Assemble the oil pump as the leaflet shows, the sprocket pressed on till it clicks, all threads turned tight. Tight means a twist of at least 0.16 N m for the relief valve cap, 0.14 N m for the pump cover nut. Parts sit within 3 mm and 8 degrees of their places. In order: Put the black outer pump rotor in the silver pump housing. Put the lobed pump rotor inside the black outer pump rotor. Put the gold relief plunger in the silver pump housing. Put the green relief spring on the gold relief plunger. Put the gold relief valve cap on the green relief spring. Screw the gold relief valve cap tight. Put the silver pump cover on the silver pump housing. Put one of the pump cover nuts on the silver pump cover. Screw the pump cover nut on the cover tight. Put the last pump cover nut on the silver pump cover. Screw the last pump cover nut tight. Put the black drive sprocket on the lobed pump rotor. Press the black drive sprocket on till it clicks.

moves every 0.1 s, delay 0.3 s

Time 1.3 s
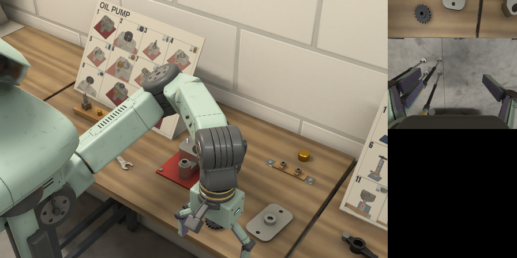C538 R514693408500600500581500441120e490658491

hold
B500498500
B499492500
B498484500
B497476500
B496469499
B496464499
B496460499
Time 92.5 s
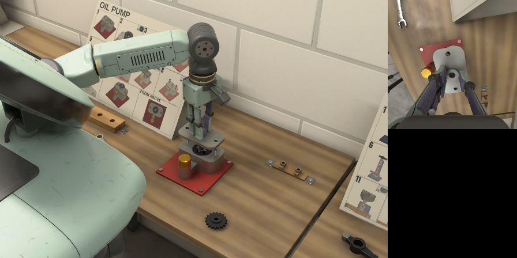C538 R510698506500600500574500567027e422653488

R501510499
R500512499
R500511500
R500511500
R500511500
R500511500
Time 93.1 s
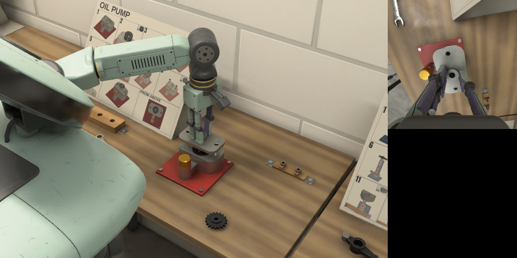C538 R510701506500600500575500567027e422655489

R500510500
R500506500
hold
hold
R500500500500500500510
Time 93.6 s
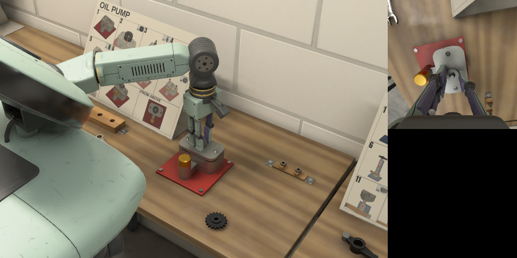C538 R510707506500600500575500567027e421657490

hold
hold
hold
hold
hold
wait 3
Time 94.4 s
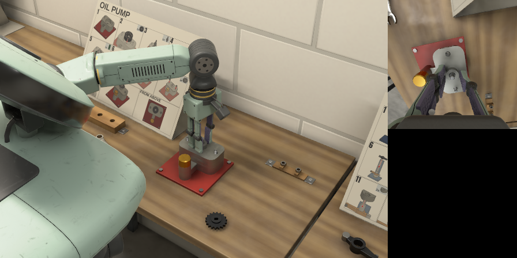C538 R510708506500600500575500567032e421658490

hold
R500492500
R501483500500498500485
R510476499500490500500
R522476498500479500500e524488503
R538485497500465500500e537492508
R550497496500454500500e547500513
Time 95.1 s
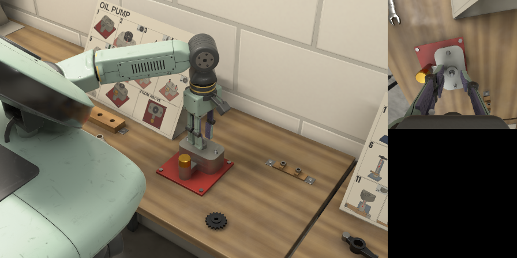C538 R510703506500600500573500569034e422656490

R556506495500448500500e552499511
R557510494500446500500e554507511
R556512495501447500500e552505506
R556514495501447500500e552502501
R552516495501450499500e548503499
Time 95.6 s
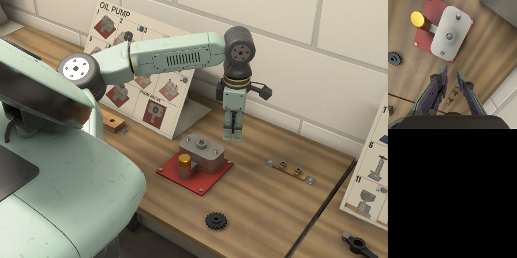C538 R530699504500600499519501598022e441653493

R548519495501454499500e545514501
R537524497500465499500
R525525499500476499500
R512521500501487499500
R504514500
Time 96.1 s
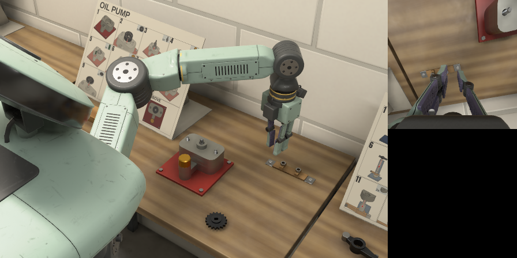C538 R559707501499600500430500572022e468656494

R500507500
hold
R500500500
hold
hold
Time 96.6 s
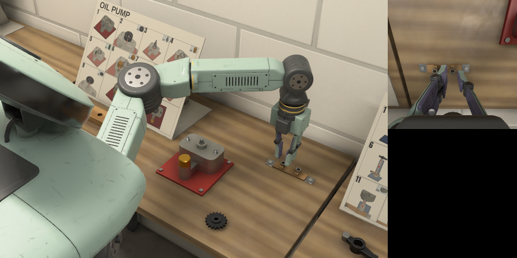C538 R564715500500600500419500559022e474660495

R500506500
R500512500
R500514500
R500511501
R500506501
R500502500
hold
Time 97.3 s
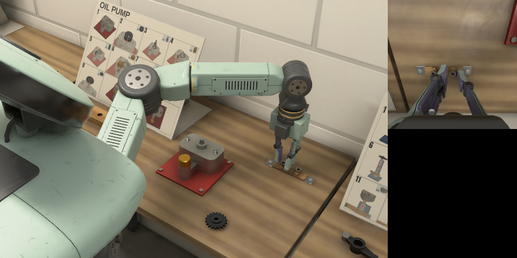C538 R564719500500600500420500559022e473662495

R500500500499500500478
hold
hold
hold
hold
hold
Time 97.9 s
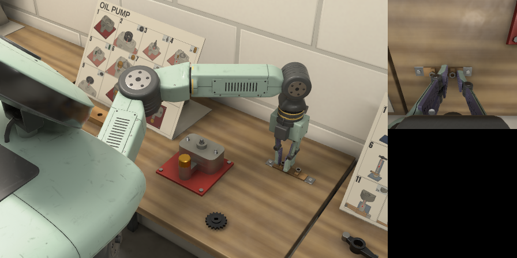C538 R564720501500600499420501559017e473663496

hold
hold
hold
hold
R499494500500499500500
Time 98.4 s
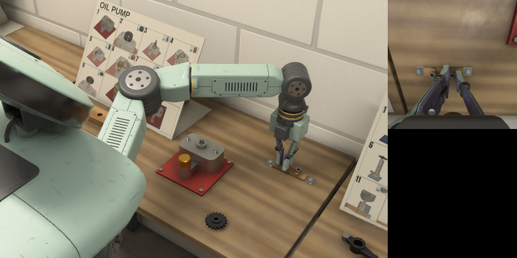C538 R564720501500600499420501559011e473663496

R497487500500497500500
R487478502500488500500
R475473505500477501500
R463472507500465501500e466487500
R455475508500457500500e458492501
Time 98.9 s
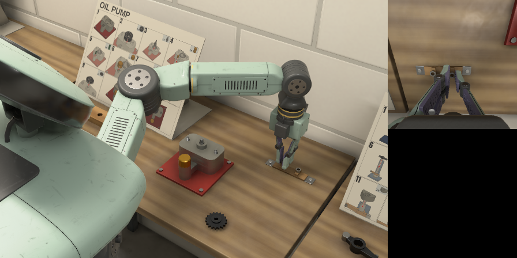C538 R563718501500600500419501558011e473661495

R449479509500452500500e452492499
R448482509499451501500e453495498
R447484509499449501500e453493494
R448486510499450501500e454495492
R446487510499448501500e453497490
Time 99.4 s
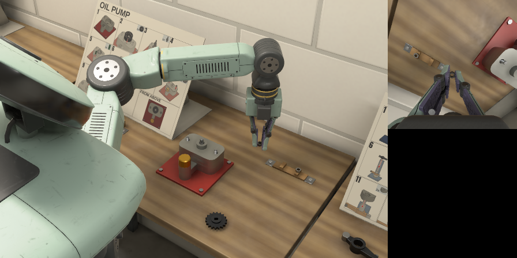C538 R544705504501600501400501500011e455655495

R447489509499449500500e455494486
R448495510500450501500e455489480
R451500509500453501500
R462510507499463501500
R475518504499475500500
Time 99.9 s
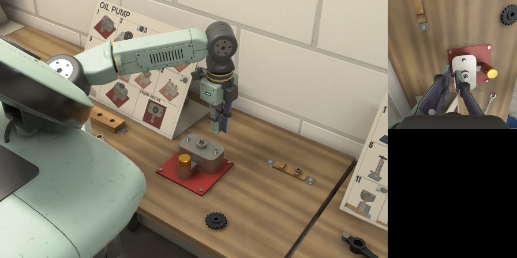C538 R517698509501600500438500421011e430652491

R489518502500489500500
R496513501500496500500
R500506500
hold
hold
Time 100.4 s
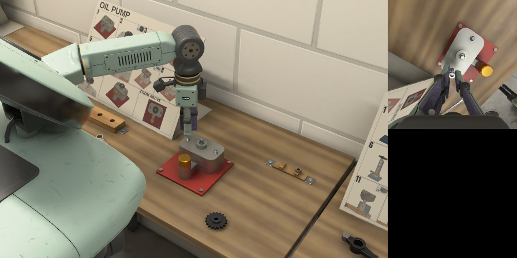C538 R501703513500600500490500400011e415650483

hold
R500502500
R500505500
R500506500
R500505500
R500505500
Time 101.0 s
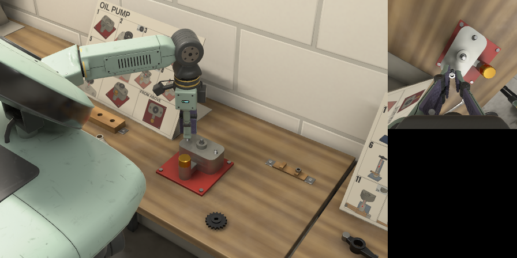C538 R500705513500600500491500400011e415650484

R500505500
hold
hold
R500500500501523500500
R500500500501546500500
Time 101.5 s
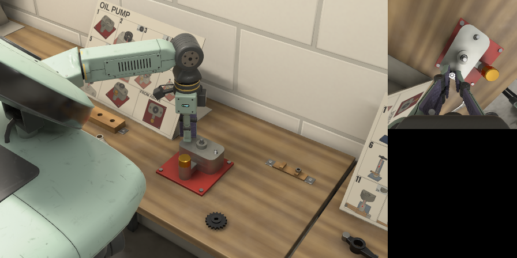C538 R500708513500600499491500400011e415651484

R500500500500558500500e499524511
R500500501500557500500
R500500501500559500500
R500500501500559500500
R500500501500558500500
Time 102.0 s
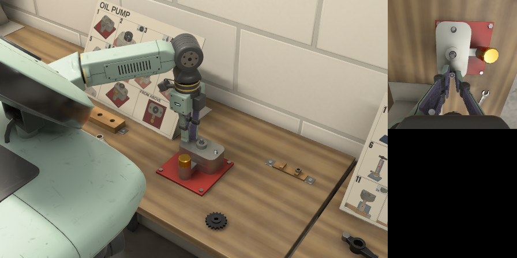C538 R500708513500600500435500424011e414657486

R500500501500559500500e500505502
R500500500500558500500
R500500500500559499500e499496498
R500500501500558500500
R500500500500558500500e501502501
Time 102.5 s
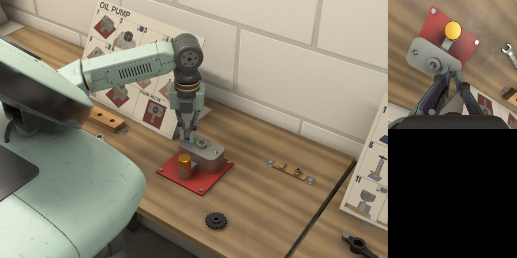C538 R500708513500600500400500507011e415665490

R500500500500558500500e499499499
R500500500500559500500
R500500500500559500500e500497499
R500500500500558500500e500499500
R500500500500559500500e498496498
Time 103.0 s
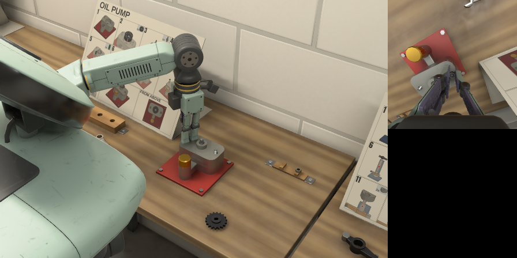C538 R500708513500600500455500590011e415665490

R500500500500558500500e501499500
R500500500500559500500
R500500500500558500500e500500500
R500500500500558500500e501499500
R500500500500559500500e501496499
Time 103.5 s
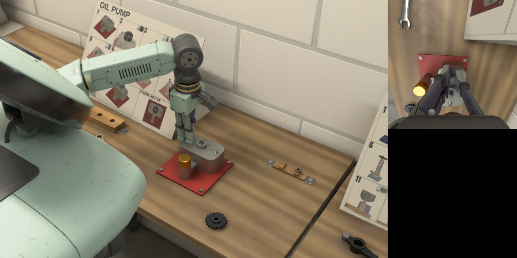C538 R501708513500600500563500577011e415665490

R500500500500559500500e501499500
R500500500500559500500e500500500
R500500500500559500500e500498499
R500500500500558500500
R500500500500558500500
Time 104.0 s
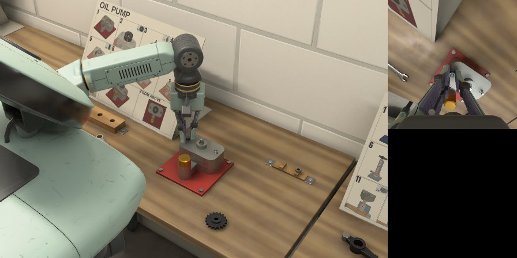C538 R501708513500600500600500496011e415665490

R500500500500555500500e501514505
R500500500500535500500
R500500500500514500510
R500500500500503500507
R500500500
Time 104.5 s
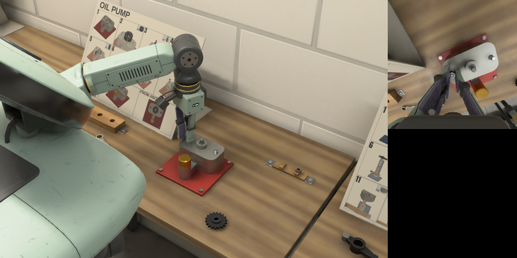C538 R501708513500600500542500409011e416669491

hold
R500500500500496500500
R500499500500476500500
R500498500500455500500
R500498501500443500500
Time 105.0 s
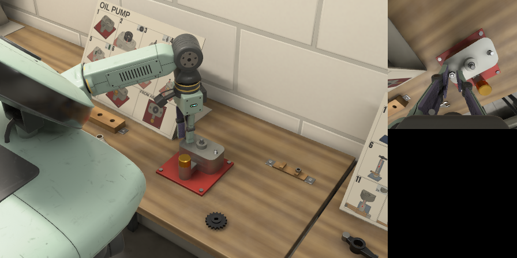C538 R500708513500600500537500407018e416669491

R500499501500441500500
R499500500500439500500
R499500500500441500500e498478490
R500500500500441500500
R500500500500440500500e500492497
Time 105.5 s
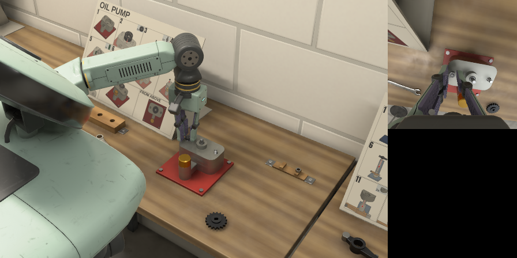C538 R501707513500600500594500466018e415663489

R500500500500439500500
R500500500500441499500e498502500
R500499500500440500500e500498499
R500500500500440500500e500505502
R500500500500439500500e501498499
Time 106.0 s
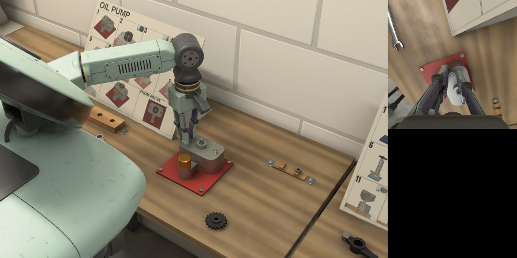C538 R500707513500600500576500565018e415656486

R500501500500439500500e500503501
R500500500500439500500e500497499
R500500500500440500500e500503502
R500500500500441500500e500498499
R500500500500441500500e500503501
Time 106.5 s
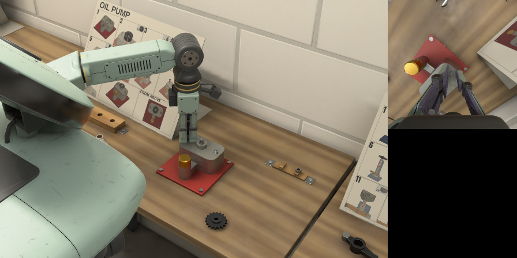C538 R500707513500600500480500598018e415656486

R500500500500441500500e500498499
R500500500500440500500e500502501
R500500500500440500500e500497499
R500500500500441500500e500503501
R500500500500440500500e500498499
